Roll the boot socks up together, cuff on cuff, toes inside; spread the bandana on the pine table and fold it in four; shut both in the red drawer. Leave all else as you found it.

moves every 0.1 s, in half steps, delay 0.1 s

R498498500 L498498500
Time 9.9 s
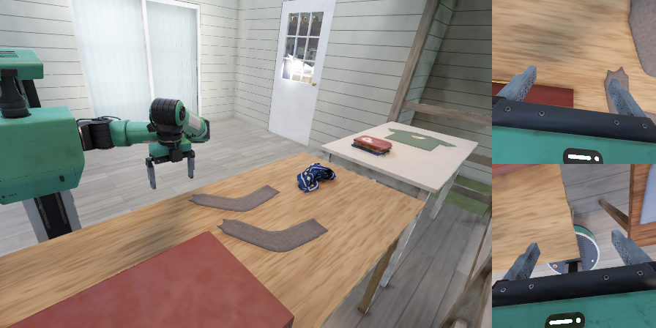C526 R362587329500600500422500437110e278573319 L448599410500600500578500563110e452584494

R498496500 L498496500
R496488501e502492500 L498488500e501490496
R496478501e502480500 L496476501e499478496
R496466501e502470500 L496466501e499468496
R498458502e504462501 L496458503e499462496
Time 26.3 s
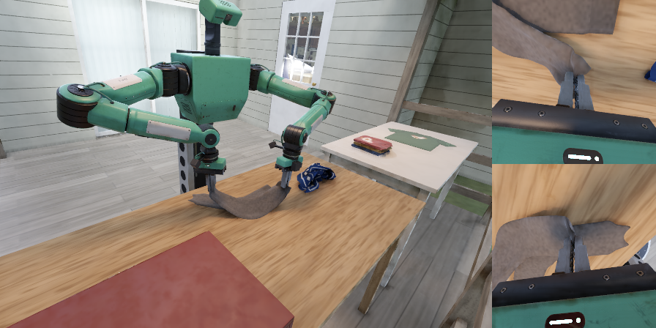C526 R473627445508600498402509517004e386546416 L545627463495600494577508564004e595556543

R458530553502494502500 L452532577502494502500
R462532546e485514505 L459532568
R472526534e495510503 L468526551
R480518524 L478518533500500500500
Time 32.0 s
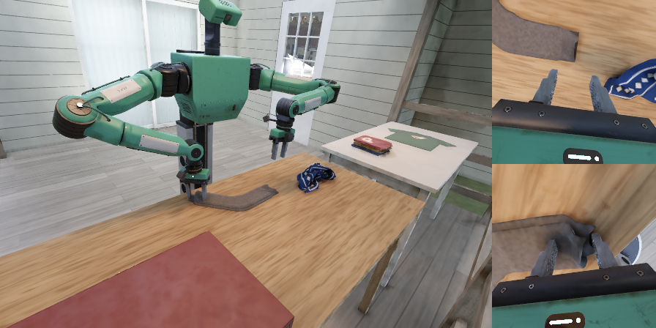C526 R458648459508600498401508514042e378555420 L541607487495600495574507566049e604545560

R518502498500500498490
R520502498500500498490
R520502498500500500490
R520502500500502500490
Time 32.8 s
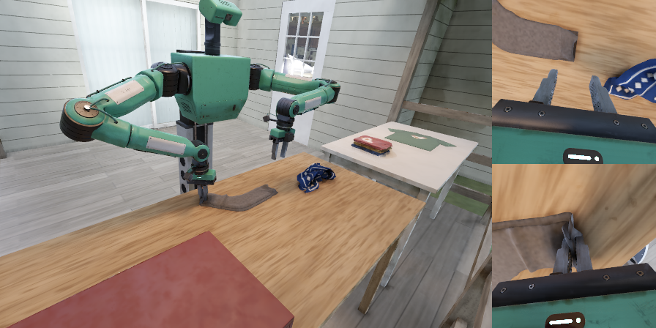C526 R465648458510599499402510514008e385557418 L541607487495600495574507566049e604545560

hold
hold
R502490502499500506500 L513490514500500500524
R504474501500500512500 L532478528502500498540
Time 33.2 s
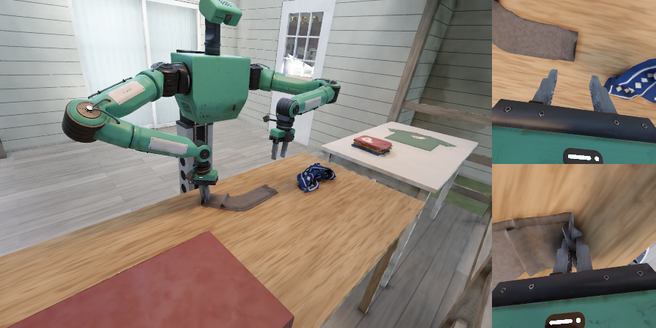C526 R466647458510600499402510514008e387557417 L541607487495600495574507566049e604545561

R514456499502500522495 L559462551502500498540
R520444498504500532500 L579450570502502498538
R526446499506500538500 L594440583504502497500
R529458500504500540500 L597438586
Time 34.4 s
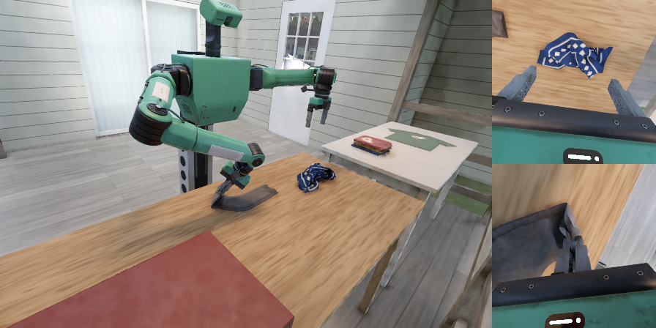C526 R483638456441580508421440512005e439557416 L588578526499600499576501565110e607533617

R504508499
hold
hold
R498498500500500498505
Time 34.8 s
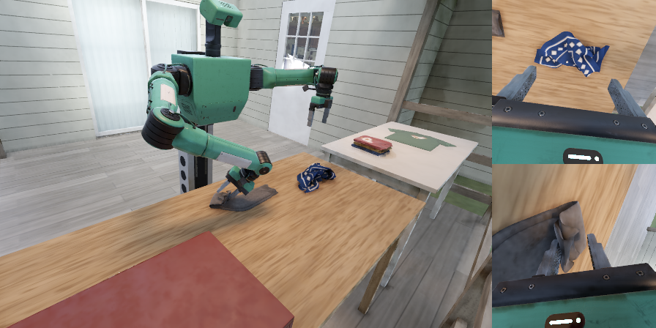C526 R484639456436577509424436511040e441558416 L588578527500600500576501565110e607533617

R496494501499500494500
R494488499498500488515
R490480500496500478500
R486474501496500470515
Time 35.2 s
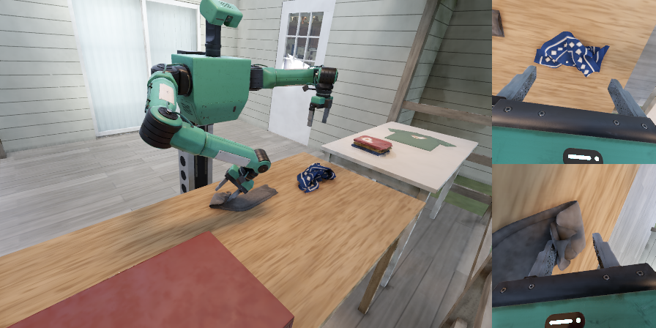C526 R483638456441580508420440512060e436556415 L588578527500600500576501565110e607533617

R484468501495500464500
R484468503494500462512e426466486
R488474502496500462500
R494482501496500462510
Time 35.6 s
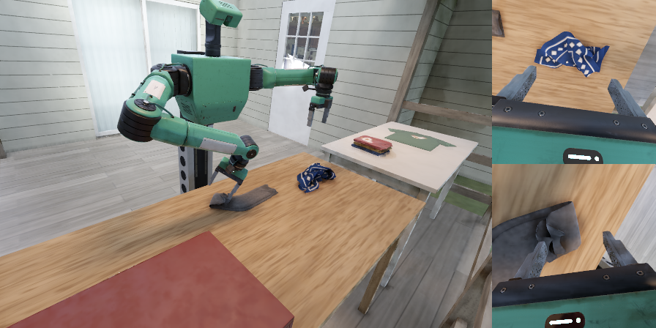C526 R481632456460592505409460513087e425551412 L588578527500600500576501565110e607532617

R496492501494500462500
R500494500494500462509
R500496502495500464500
R500494502495500466504
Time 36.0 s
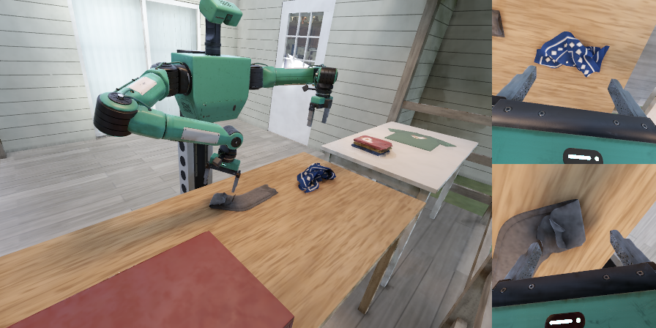C526 R481630456490599501402490514106e406549412 L588578527500600500576501565110e607532617

R500494500497500474500
R500496500498500482500
hold
hold
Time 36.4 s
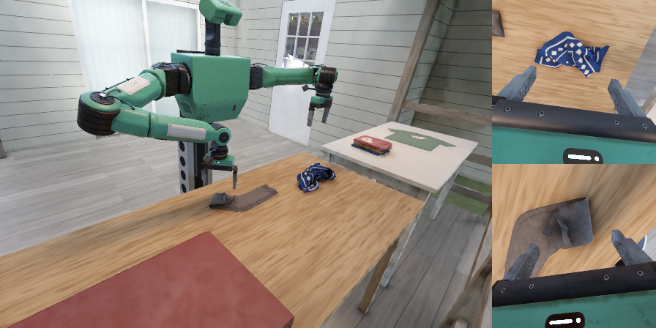C526 R481629456507600499401507514110e399550413 L588578527500600500576500565110e607532617

hold
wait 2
R496500501 L496498501
R496500499
L496498501
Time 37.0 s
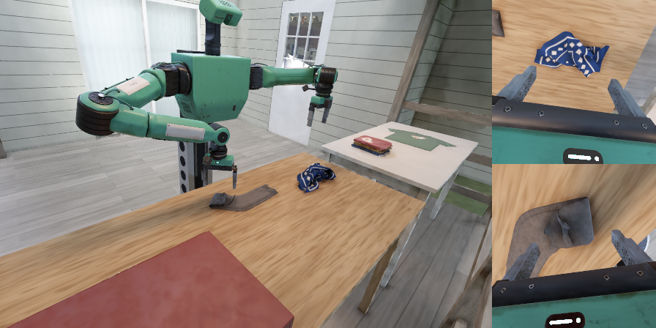C526 R481629456507600499401507514110e399550413 L588578527500600500576500565110e607532617

hold
hold
R488508500499498494478 L498498500
R478518500498496490460
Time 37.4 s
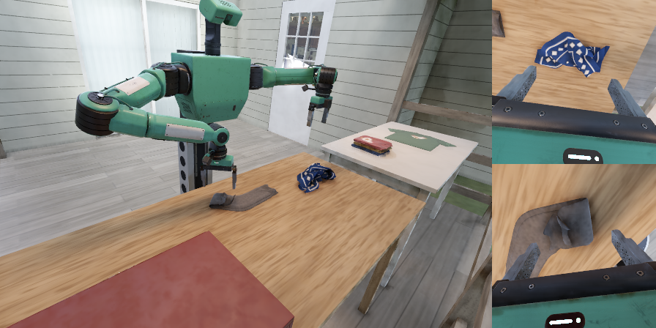C526 R481629456507600499401507514110e398550413 L587578527500600500576500565110e607532617

R469536500498496490460
R471546500500496490476
R482548500
R492536500499498496500
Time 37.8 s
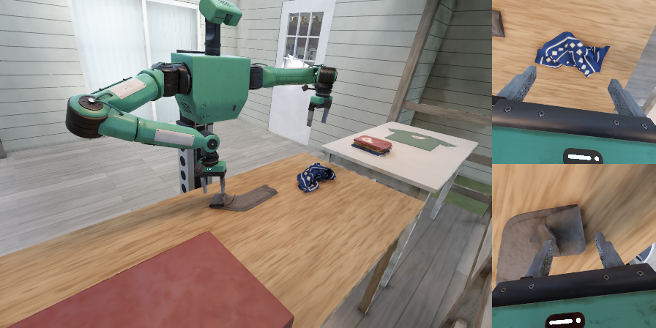C526 R475639455514599498402514511063e389554416 L587578526500600500576500565110e607532617

R498520500
R498506502
hold
hold
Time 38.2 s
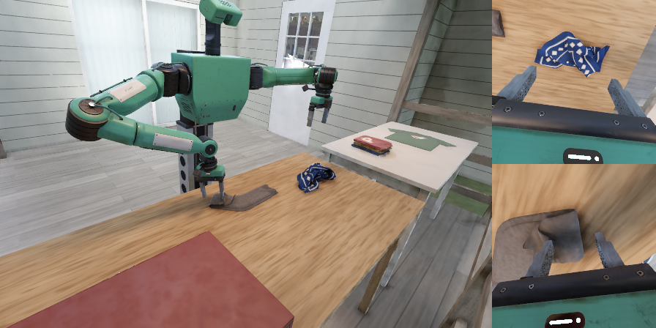C526 R475641455515599498402515510063e389555416 L588578526500600500576500565110e607532617

hold
hold
R500498500
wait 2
R500498502
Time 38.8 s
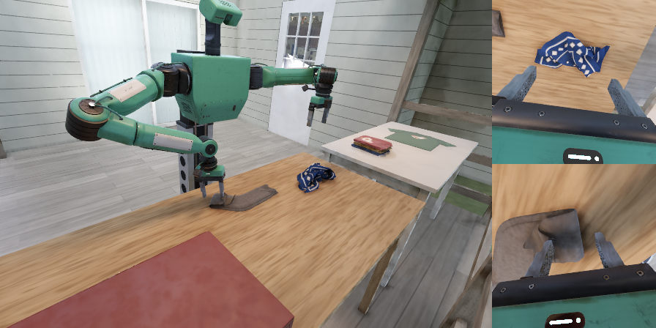C526 R475641455515599498402515510063e389555416 L587578526500600500576500565110e607532617

hold
hold
R498512500
R498536500
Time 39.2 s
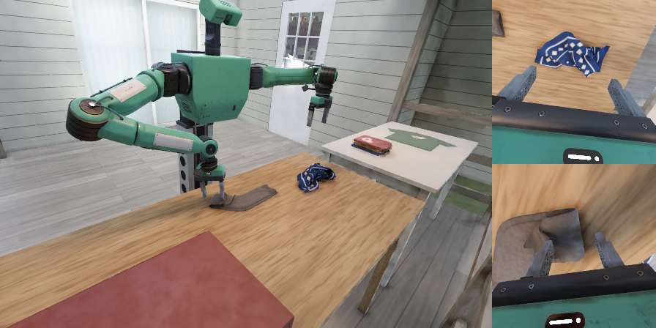C526 R475641455515599498402515510063e389555416 L587578526500600500576500565110e607532617

R498542500
R498526500
R500510500
R498508500
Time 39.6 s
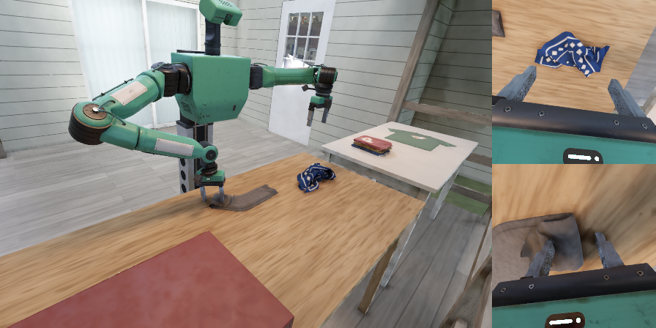C526 R475647455515599498402515510063e390558416 L587578527500600500576500565110e607532617

R500506500500500500486
hold
R506504501500500498479
R508504500
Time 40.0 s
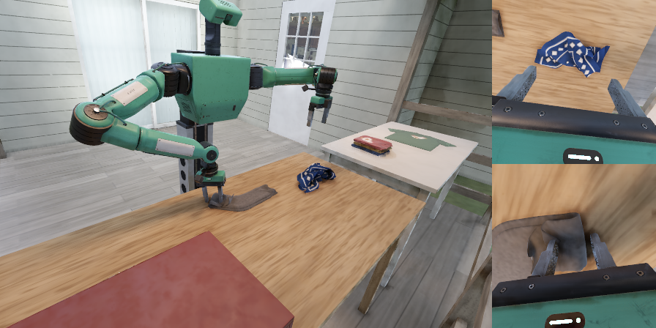C526 R476647455515599498402515510035e391558416 L588578526500600500576500565110e607532617

R512506500500500500490
R514504499500500500490
R512506500500500502490
R514506499502500502490
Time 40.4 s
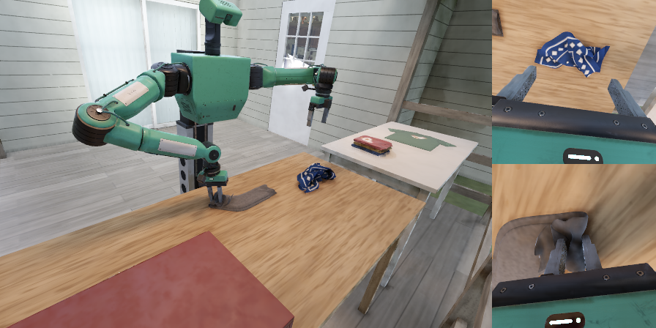C526 R479647455515599497402515510017e394559416 L587578526500600500576500565110e607532617

R516506499502500500491
R520506498500500500492
R516506499500500502495
R508506500
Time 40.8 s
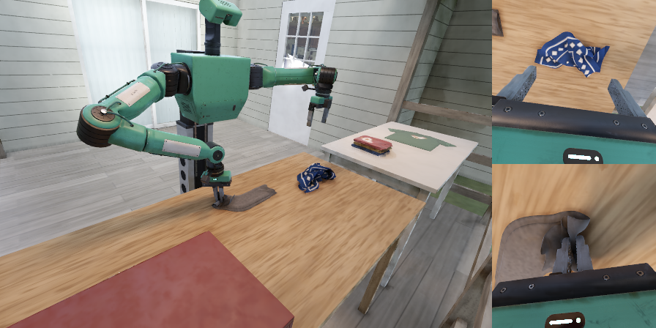C526 R482646455515599498402515510007e396559415 L587578527500600500576500565110e607532617

hold
hold
R500496502501502504500
R504484501502500512500
R509468502502496522500
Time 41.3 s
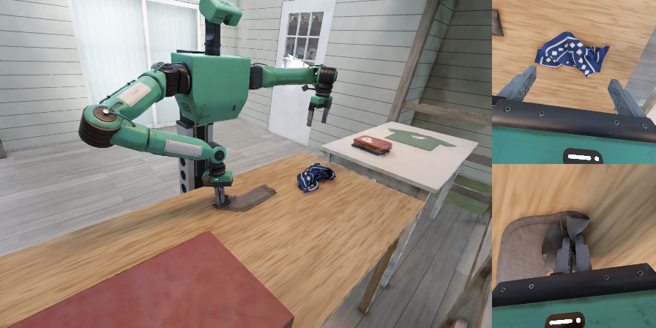C526 R483646455514599498402514511007e398559415 L587578526500600500576500565110e607532617

R513454503502492528500
R518452509500486531500
R522456510500480531500
R525462511500474529500
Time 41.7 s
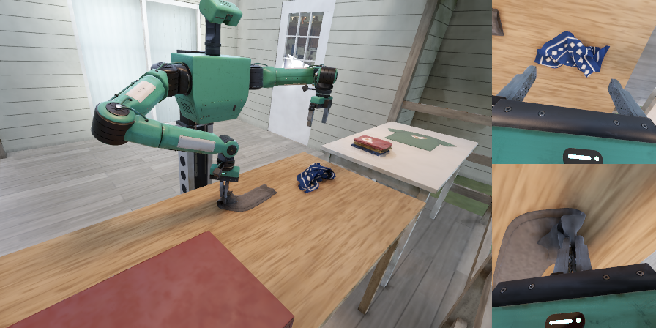C526 R486638455496600499400496505006e410555413 L588578526500600500576500565110e607532617

R524466509500472529500
R524476509497470527500
R524486509495470526500
R524492507494470522500e585488515
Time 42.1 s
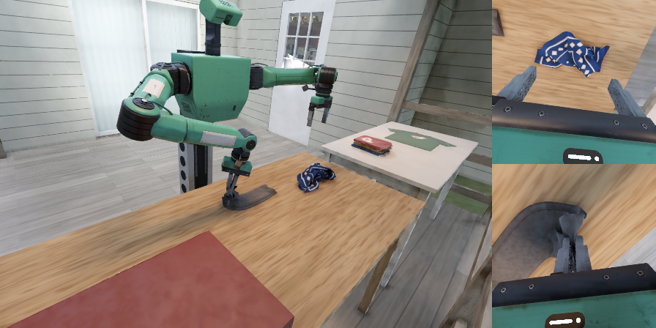C526 R492632457474596495405474483006e433551414 L588578526500600500576500565110e607532617

R524496509494468522500
R524500507492466522500
R524504509492468522500
R526514509490470522500
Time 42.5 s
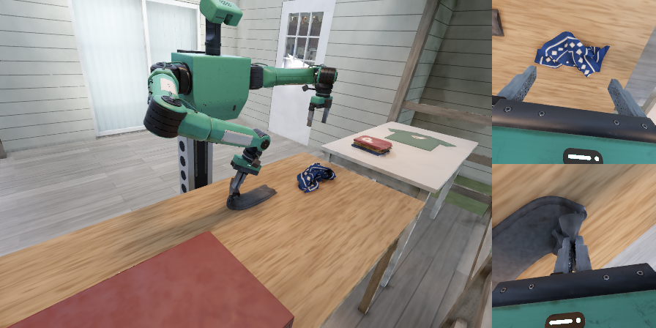C526 R497631459463592485415460467006e445549417 L588578526500600500576500565110e607532617

R526524509488472521500
R526532507486472521500
R524534507486474519500
R518528507489480515500
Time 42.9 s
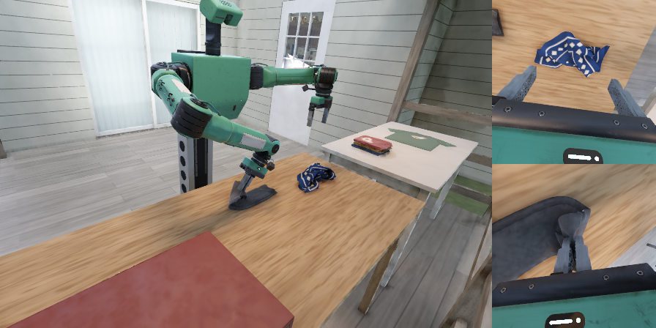C526 R503636460454583469431444454006e462552424 L588578527500600500576500565110e607532617

R511518506492488510529
R504508501497494505500
hold
hold
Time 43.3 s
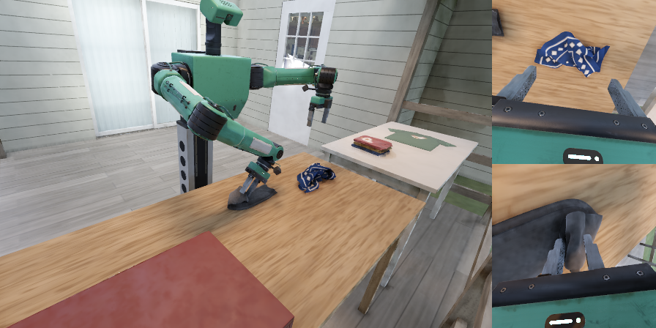C526 R506640461451577459441436451035e471555430 L588578527500600500576501565110e607531617

hold
R498492500503500495500
R496486499508500490510
R493474495515500483500
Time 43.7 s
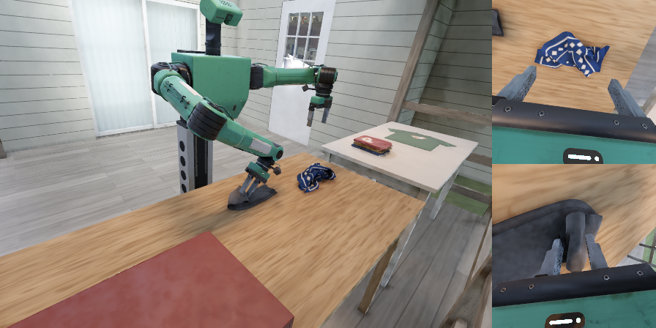C526 R506640461452578460440438450035e469554428 L588578527500600500576501565110e607532617

R489468494520500476509
R488464492525500471500
R486470493526500468507
R486478491526500468500
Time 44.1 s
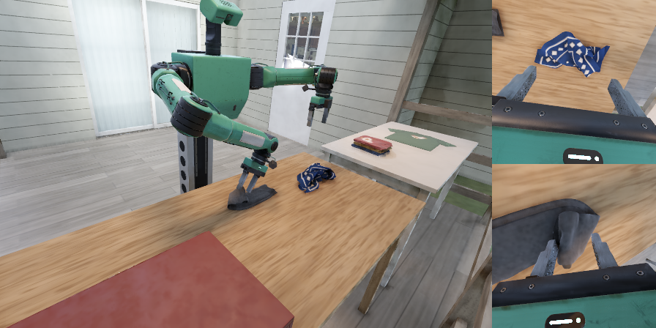C526 R505634460465589471432454443052e458549421 L588578526500600500576501565110e607532617

R486486491526502468507
R483492489527500470500
R483494489527500470507
R483492489525500471500
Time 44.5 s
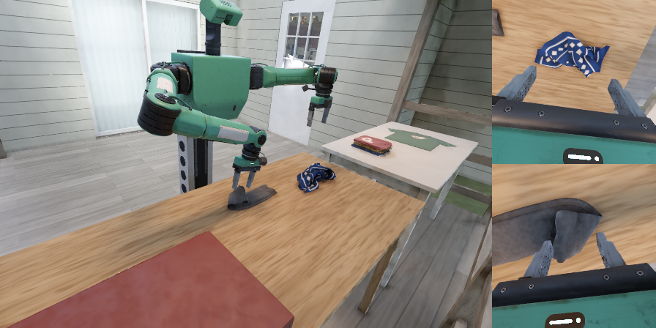C526 R502631458489599491424485437073e431548413 L588578527500600500576501565110e607532617

R486492491523500473500
R488492492518500478500
R491496496511502485500
R496498499505502493500
